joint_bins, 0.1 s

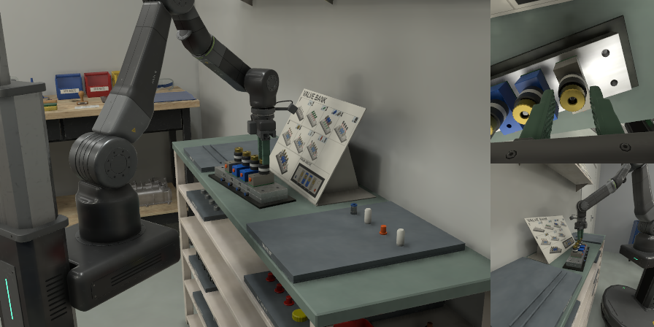R joints 5 38 86 0 56 -144, 551 -108 113, 0 0 -100, -66 -75 0, 36. Torso joints 492. Base. Camera -715 -1007 548, 76 58 -28, 60 -80 -3

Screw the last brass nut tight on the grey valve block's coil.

128 128 128 128 128 128 1 128 128 128 128
